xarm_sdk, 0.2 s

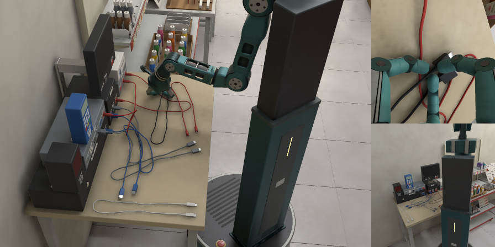R 416 182 4, 33 -32 -89, -30 -93 22, 16, tips 0 -16 135, 14 8 137, -14 8 136. Base. Camera -850 950 1220, 59 -42 -69, -57 -82 1
arm.set_servo_cartesian([416.2, 181.8, 4.3, 165.8, -23.6, -12.3])
arm.set_gripper_position(91)
arm.move_thumb(0.0, -15.8, 135.3)
arm.move_index(14.4, 8.3, 136.6)
arm.move_middle(-14.1, 8.1, 135.9)
base.move(0.0, 0.0, 0.0)

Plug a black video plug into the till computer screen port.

arm.set_servo_cartesian([415.3, 181.1, -5.6, 165.8, -23.5, -12.3])
arm.set_gripper_position(84)
arm.move_thumb(0.0, -14.2, 136.3)
arm.move_index(11.9, 7.0, 136.7)
arm.move_middle(-12.6, 7.5, 136.6)
base.move(-0.1, 0.0, 0.0)
